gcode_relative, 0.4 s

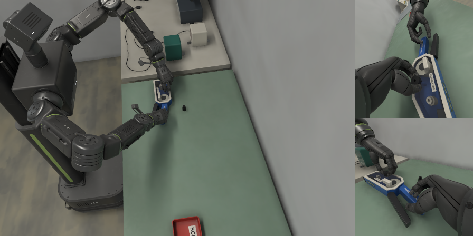R 484 -98 45, -10 63 -77, 97 22 6, 22, tips 13 22 105, 20 56 105, 5 57 105, -9 33 56, -18 33 50. L 526 52 53, 0 2 -100, -40 92 2, 17, tips 12 -25 104, 20 -53 105, 6 -55 105, -8 -34 51, -18 -34 46. Base. Camera 538 -911 1080, 2 60 -80, 99 -12 -6

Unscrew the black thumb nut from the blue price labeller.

T1 G91 G1 X0.1 Y-1.1 Z-0.2 A0.0 B0.0 C0.0 S21.5
T2 G91 G1 X-0.1 Y0.5 Z0.2 A0.4 B0.0 C22.0 S2.4
T2 M100 (thumb) 1.2 -0.2 0.7
T2 M100 (ring) 0.1 0.1 -2.2
T2 M100 (little) -0.3 -1.2 -2.1
